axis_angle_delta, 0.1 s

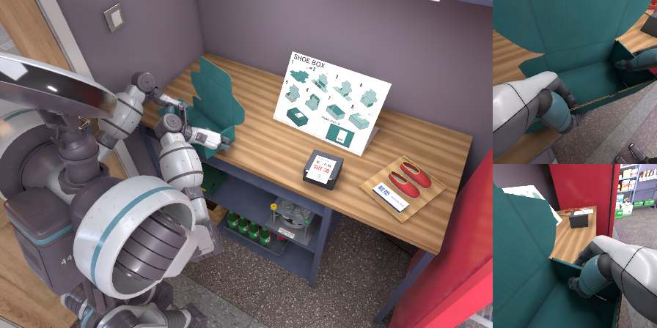R 628 138 903, 65 3 -76, 3 -100 -1, 4, tips 23 46 151, 30 72 154, 7 68 152. L 582 353 887, -41 -36 -84, -91 27 33, 3, tips 23 -44 152, 29 -68 152, 7 -67 149. Base. Camera -82 -587 1953, 49 42 -77, 60 -80 -6

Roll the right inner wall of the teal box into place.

right position: 0.1 -0.1 0.0; rotation: 0.32 -0.59 0.74 0.3; gripper: 0.0; thumb: 0.1 2.1 -0.8; index: 0.0 -1.5 -0.6; middle: 0.0 -0.4 -0.2
left position: -0.2 0.0 -0.5; rotation: -0.24 0.96 0.11 0.6; gripper: 2.6; thumb: -0.1 1.1 0.1; index: 0.0 -1.2 0.2; middle: -0.1 -1.7 0.5
base: 0.0 0.0 0.0
